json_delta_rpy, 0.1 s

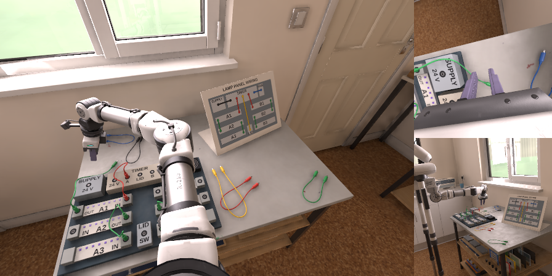R 861 278 93, 0 31 -95, 100 0 0, 26. Base. Camera 249 -23 667, 70 -20 -69, -28 -96 0

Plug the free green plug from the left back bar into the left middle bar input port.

{"arm": {"position": {"x": -0.6, "y": -1.2, "z": -0.2}, "rotation": {"roll": -2.2, "pitch": -0.3, "yaw": 2.1}}}
